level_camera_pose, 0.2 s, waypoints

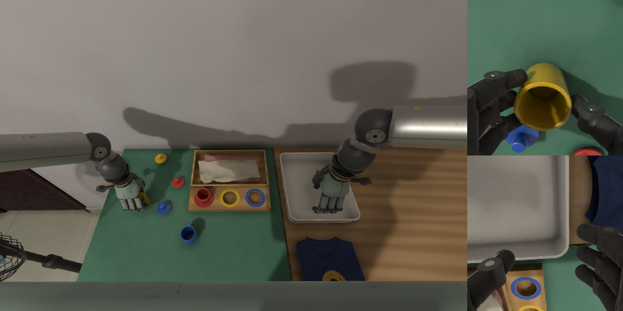R 275 625 283, -1 100 0, 1 0 -100, 59, tips 0 -39 145, 23 38 147, 0 38 146, -23 37 146. L -354 747 329, -1 100 0, -11 0 99, 47, tips 0 31 144, 23 -25 146, 0 -33 146, -23 -25 146. Base. Camera 799, 0 82 58, 100 0 0
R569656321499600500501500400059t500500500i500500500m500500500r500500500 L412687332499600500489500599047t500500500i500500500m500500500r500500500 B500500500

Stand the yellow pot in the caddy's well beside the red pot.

L415682333499600500489500599032t500489497i500504499m500514498r500503499
